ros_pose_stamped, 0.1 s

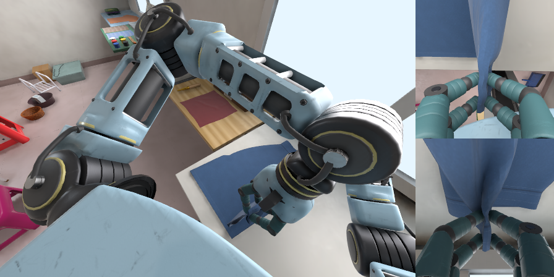R 607 -139 103, 23 -10 -97, 37 93 0, 1, tips 19 -6 132, 19 11 132, -19 11 131, -19 -7 132. L 228 -8 233, -17 6 -98, -36 -93 0, 1, tips 18 7 129, 19 -10 129, -19 -12 129, -19 6 130. Base. Head 35 52. Camera 116 43 560, 50 35 -79, 57 -82 0
right_pose: {position: {x: 0.6066, y: -0.1392, z: 0.1029}, orientation: {x: 0.187, y: 0.974, z: -0.025, w: 0.124}}
right_gripper: {position: 0.0009}
right_thumb: {thumb_x: 0.0187, thumb_y: -0.0064, thumb_z: 0.1316}
right_index: {index_x: 0.0186, index_y: 0.0107, index_z: 0.1317}
right_middle: {middle_x: -0.0186, middle_y: 0.0108, middle_z: 0.1314}
right_ring: {ring_x: -0.0186, ring_y: -0.0070, ring_z: 0.1319}
left_pose: {position: {x: 0.2279, y: -0.0084, z: 0.2329}, orientation: {x: -0.979, y: 0.184, z: 0.088, w: 0.016}}
left_gripper: {position: 0.0010}
left_thumb: {thumb_x: 0.0182, thumb_y: 0.0069, thumb_z: 0.1287}
left_index: {index_x: 0.0186, index_y: -0.0103, index_z: 0.1293}
left_middle: {middle_x: -0.0186, middle_y: -0.0115, middle_z: 0.1293}
left_ring: {ring_x: -0.0186, ring_y: 0.0055, ring_z: 0.1297}
base: {forward: 0.0000, left: 0.0000, turn_left: 0.000}
head: {pan: 0.609, tilt: 0.906}

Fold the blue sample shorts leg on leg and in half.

right_pose: {position: {x: 0.6053, y: -0.1428, z: 0.1051}, orientation: {x: 0.184, y: 0.974, z: -0.025, w: 0.127}}
right_gripper: {position: 0.0000}
right_thumb: {thumb_x: 0.0186, thumb_y: 0.0196, thumb_z: 0.1152}
right_index: {index_x: 0.0186, index_y: -0.0260, index_z: 0.1069}
right_middle: {middle_x: -0.0186, middle_y: -0.0239, middle_z: 0.1077}
right_ring: {ring_x: -0.0186, ring_y: 0.0297, ring_z: 0.1054}
left_pose: {position: {x: 0.2227, y: -0.0198, z: 0.2341}, orientation: {x: -0.979, y: 0.184, z: 0.088, w: 0.016}}
left_gripper: {position: 0.0000}
left_thumb: {thumb_x: 0.0184, thumb_y: -0.0115, thumb_z: 0.1177}
left_index: {index_x: 0.0186, index_y: 0.0194, index_z: 0.1104}
left_middle: {middle_x: -0.0186, middle_y: 0.0186, middle_z: 0.1106}
left_ring: {ring_x: -0.0186, ring_y: -0.0249, ring_z: 0.1080}
